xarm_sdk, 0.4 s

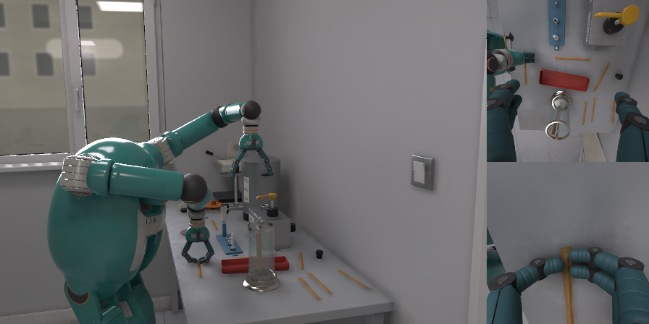R 226 164 0, 0 1 -100, 90 44 0, 5, tips 0 -13 129, 12 9 130, -12 9 130. L 416 250 342, -1 0 -100, 87 49 -1, 126, tips 0 75 146, 12 -73 147, -12 -73 147. Base. Camera 840 -1266 614, -28 95 -15, 96 29 -2
right.set_servo_cartesian([226.0, 164.0, 0.3, 179.8, -0.2, 116.2])
right.set_gripper_position(35)
right.move_thumb(0.0, -13.0, 129.0)
right.move_index(11.5, 9.3, 130.4)
right.move_middle(-11.5, 9.4, 130.3)
left.set_servo_cartesian([416.0, 249.7, 341.5, -179.7, -0.5, 119.6])
left.set_gripper_position(850)
left.move_thumb(0.0, 75.0, 145.7)
left.move_index(11.5, -73.1, 146.8)
left.move_middle(-11.5, -73.0, 146.9)
base.move(0.0, 0.0, 0.0)

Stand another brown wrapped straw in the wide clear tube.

right.set_servo_cartesian([228.2, 162.6, 15.2, 179.7, -1.2, 116.2])
right.set_gripper_position(0)
right.move_thumb(0.0, -9.0, 127.0)
right.move_index(11.5, 7.3, 129.8)
right.move_middle(-11.5, 7.2, 130.0)
left.set_servo_cartesian([429.3, 245.1, 341.6, -179.7, -0.5, 119.1])
left.set_gripper_position(715)
left.move_thumb(0.0, 63.0, 145.7)
left.move_index(11.5, -59.0, 146.8)
left.move_middle(-11.5, -59.9, 146.9)
